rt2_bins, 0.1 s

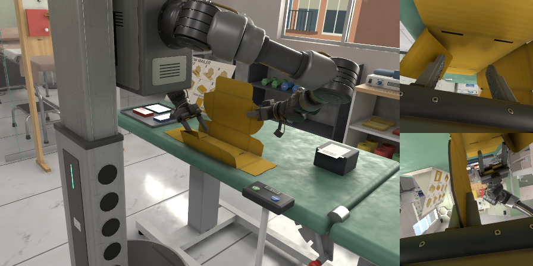R 510 -116 160, 0 94 -34, -100 0 0, 2. L 415 75 48, 5 -72 -69, 100 -1 9, 70. Base. Camera -526 -882 564, 66 66 -36, 72 -69 5

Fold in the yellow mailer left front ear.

0 128 128 128 128 128 128 255 133 145 129 128 128 127 47 128 128 128
